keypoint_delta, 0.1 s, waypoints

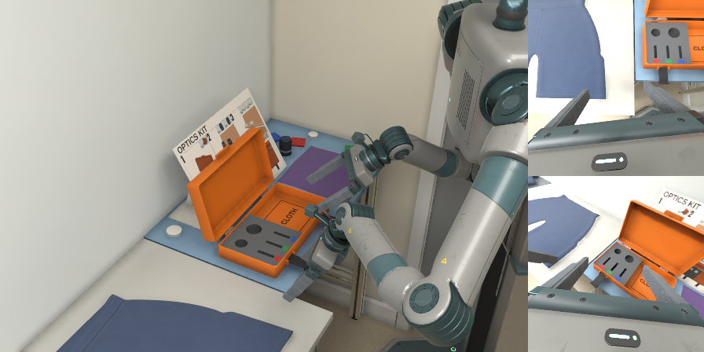R 136 1118 1492, -79 62 -2, -3 0 100, 128. L 85 1181 1243, -44 87 22, 35 -6 93, 128. Base. Camera 1337, 0 58 82, 100 0 0

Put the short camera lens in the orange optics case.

R499501500501498498500500498 L513504520481520470563514452 B500500500
